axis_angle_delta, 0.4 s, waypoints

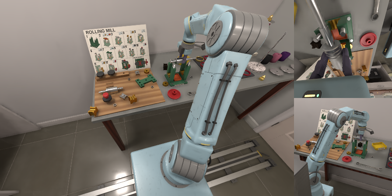R 547 -200 164, 0 -1 -100, -100 0 0, 37. Base. Camera 14 166 555, 61 -16 -78, -25 -97 0

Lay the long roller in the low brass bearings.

position: 0.0 0.2 -4.4; rotation: 0.74 -0.26 0.61 0.7; gripper: 2.7
